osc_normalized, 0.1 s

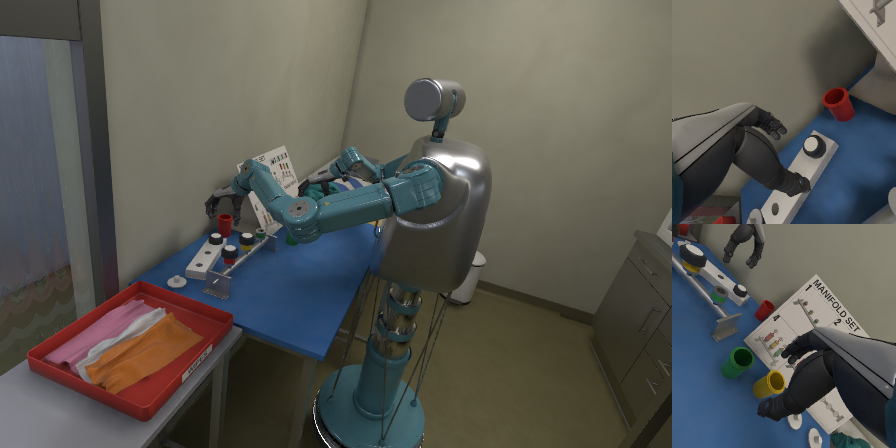R 433 -114 168, 5 1 -100, 98 17 5, 75, tips 15 2 124, 21 92 125, 4 92 125. L 633 177 142, 2 0 -100, -100 5 -2, 75, tips 15 -2 125, 21 -92 125, 4 -92 126. Base. Camera 3 1214 724, 22 -88 -41, -93 -31 17

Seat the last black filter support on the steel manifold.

[0.000, 0.000, 0.000, 0.000, 0.000, 0.000, -0.56, 0.000, 0.000, 0.000, 0.000, 0.000, 0.000, 0.000, 0.000, 0.000, 0.049, -0.022, -0.030, 0.011, 0.007, -0.018, -0.56, 0.000, 0.000, 0.000, 0.000, 0.000, 0.000, 0.000, 0.000, 0.000, 0.000, 0.000, 0.000]
